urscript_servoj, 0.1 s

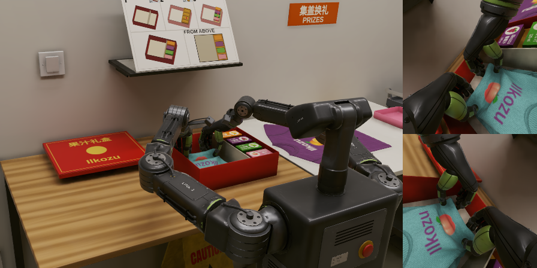R joints 103 20 -97 61 97 -54 12, 661 -54 44, 2 8 -100, 86 51 6, 27, tips 15 26 124, 21 68 125, 4 67 125, -13 68 122, -28 70 109. L joints 96 18 -82 60 86 -60 12, 661 40 48, 2 -9 -100, -85 53 -7, 28, tips 15 -25 124, 21 -68 126, 4 -68 125, -13 -68 122, -27 -70 110. Torso joints 243. Base. Camera -655 755 731, 80 -47 -37, -49 -87 4
servoj([1.7986, 0.3510, -1.6845, 1.0639, 1.6895, -0.9402, 0.2109]) # right
rq_move(184) # right
set_thumb([0.015, 0.026, 0.124]) # right
set_index([0.021, 0.068, 0.125]) # right
set_middle([0.004, 0.067, 0.125]) # right
set_ring([-0.013, 0.068, 0.122]) # right
set_little([-0.028, 0.070, 0.109]) # right
servoj([1.6839, 0.3206, -1.4396, 1.0410, 1.5027, -1.0558, 0.2051]) # left
rq_move(181) # left
set_thumb([0.015, -0.025, 0.124]) # left
set_index([0.021, -0.068, 0.126]) # left
set_middle([0.004, -0.068, 0.125]) # left
set_ring([-0.013, -0.068, 0.122]) # left
set_little([-0.027, -0.070, 0.110]) # left
set_torso([0.243])
set_base([0.000, 0.000, 0.0000])

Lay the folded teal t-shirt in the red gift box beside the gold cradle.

servoj([1.8031, 0.3622, -1.6911, 1.0918, 1.6607, -0.9137, 0.2316]) # right
rq_move(175) # right
set_thumb([0.015, 0.024, 0.124]) # right
set_index([0.021, 0.069, 0.125]) # right
set_middle([0.004, 0.069, 0.125]) # right
set_ring([-0.013, 0.070, 0.122]) # right
set_little([-0.028, 0.072, 0.110]) # right
servoj([1.6831, 0.3338, -1.4425, 1.0703, 1.4778, -1.0309, 0.2221]) # left
rq_move(174) # left
set_thumb([0.015, -0.024, 0.124]) # left
set_middle([0.004, -0.070, 0.125]) # left
set_ring([-0.013, -0.070, 0.122]) # left
set_little([-0.027, -0.072, 0.110]) # left
